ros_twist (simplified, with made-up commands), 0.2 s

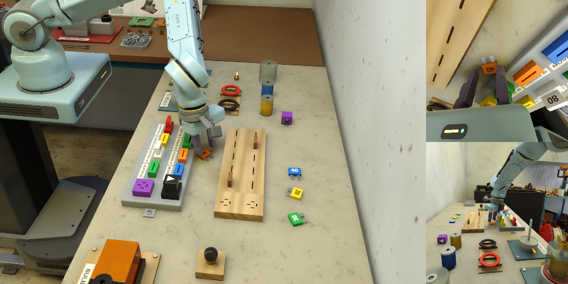R 575 -249 32, 14 -10 -99, -62 -78 -1, 34. Camera 709 -975 620, -11 79 -61, 99 14 0

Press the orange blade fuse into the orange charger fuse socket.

twist: {linear: {x: 0.010, y: -0.004, z: -0.066}, angular: {x: 0.00, y: 0.00, z: 0.00}}
gripper: {position: 0.034}
